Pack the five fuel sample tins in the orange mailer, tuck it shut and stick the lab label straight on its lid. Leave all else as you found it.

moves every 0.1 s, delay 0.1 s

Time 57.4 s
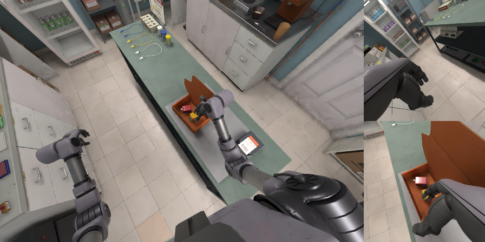C569 R521666322448572454512559580068t515505624i524588625m505588625r489540566l473538559e563651252 L357678290500600500542500409034t515478624i523429626m505430625r489460566l473462560e417638205

R502484488477520511500 Lt500499500i500500499m500499500r500499500l500500499
R500482487477520511500 Li500498500m500499500r500500501l500500501
R500481485476520510500 Lr500500501l500500501
R499479483477520510500
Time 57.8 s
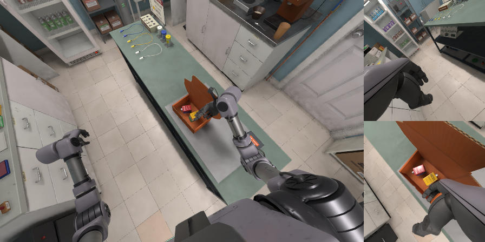C569 R520657317425547454521584551068t515505624i524588625m505588625r489540566l473538559e581647256 L357678290500600500542500409031t515476624i523430625m505430625r489460566l473462560e417638205

R498477481477520510500
R499475480478520509500
R499474481479520508500
R500475483481518507500
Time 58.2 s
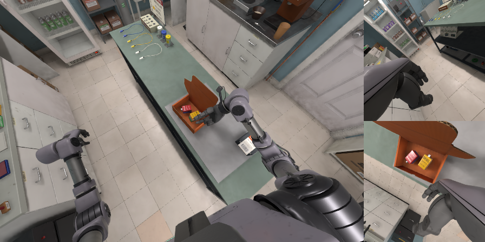C569 R519646309408523468519597515068t515505624i524588625m505588625r489540566l473538559e602639256 L357678290500600500542500409032t515476624i523430625m505430625r489460566l473462560e417638205

R500480487485514506500
R500486491490509504500
R500494496496504502500
hold
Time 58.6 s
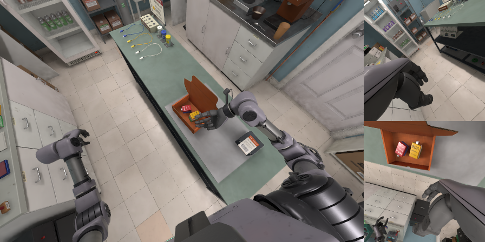C569 R518638304402512482513599493068t515505624i524588625m505588625r489540566l473538559e619627257 L357678290500600500542500409032t515476624i523430625m505430625r489460566l473462560e417638205

hold
B500500499
B503502494
B509504483
B516506471
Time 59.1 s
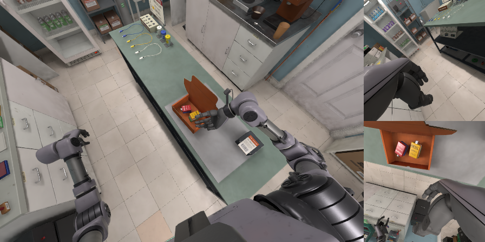C569 R519638304402511483513599493068t515505624i524588625m505588625r489540566l473538559e620626257 L358678291500600500541500409032t515476624i523430625m505430625r489460566l473462560e417638206

B522508460
B528511449
B533513439
B536513434
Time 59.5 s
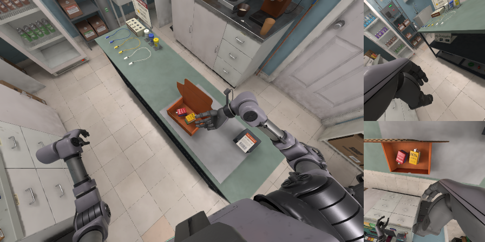C569 R519639304402511485512599493068t515505624i524588625m505588625r489540566l473538559e618626253 L357679294500600500539500408032t515477624i523430625m505430625r489460566l473462560e415639208

B540514427
B542515423
B542515423
B542515423
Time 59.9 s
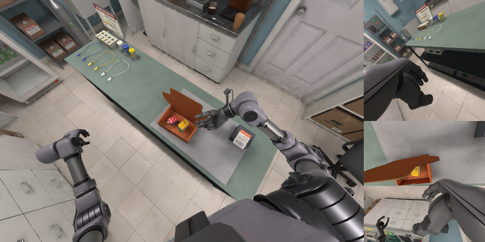C569 R521638304402511485512599493068t515505624i524588625m505588625r489540566l473538559e621626254 L359678293500600500540500408032t515476624i523430625m505430625r489460566l473462560e418638207

B541514425
B538513430
B534512437
B530511445
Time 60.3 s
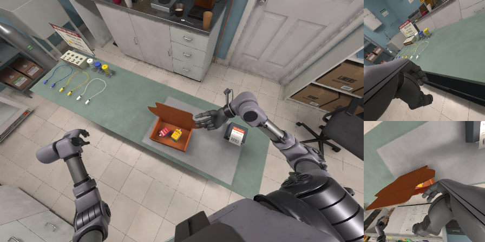C569 R522638306402511485512599493068t515505624i524588625m505588625r489540566l473538559e622625256 L361678296500600500539500408032t515476624i523429625m505430625r489460566l473462560e419638210

B525510454
B519508464
B513505475
B507503487
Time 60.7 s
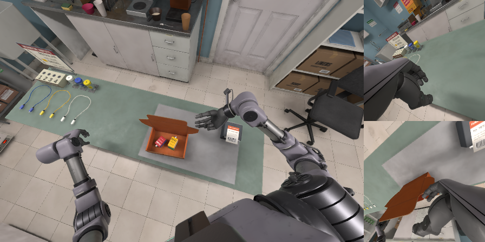C568 R518639307402511482512599493068t515505624i524588625m505588625r489540566l473538559e620626259 L357678293500600500542500409032t515477624i523429625m505430625r489460566l473462560e417639208

hold
hold
hold
hold
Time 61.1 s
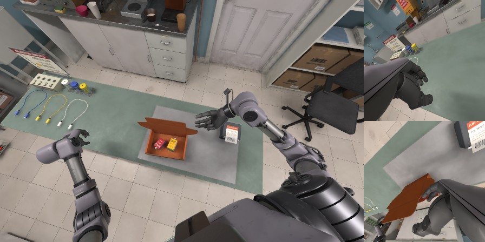C569 R519638302402511483512599493068t515505624i524588625m505588625r489540566l473538559e620625254 L358678289500600500541500409032t515477624i523429625m505430625r489460566l473462560e418638204

hold
L501500500
R499500498499501500500 L505500500501503501500
R499500496498501501500 L511501499502507502500
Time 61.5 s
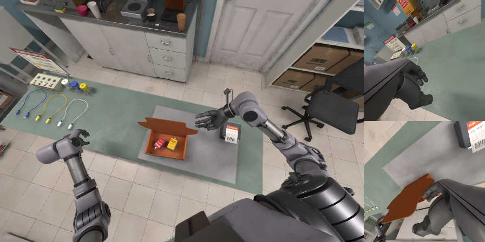C569 R519638302402511484512599493068t515505624i524588625m505588625r489540566l473538559e620625254 L359677290499600501539501408032t515477624i523429625m505430625r489460566l473462560e418638204

R497502492496502502500 L521502498503513504500
R496503490494504503500 L531503498504519505500
R495505488493505503500 L538504497505525507500
R495507487492506504500 L542505496506528508500
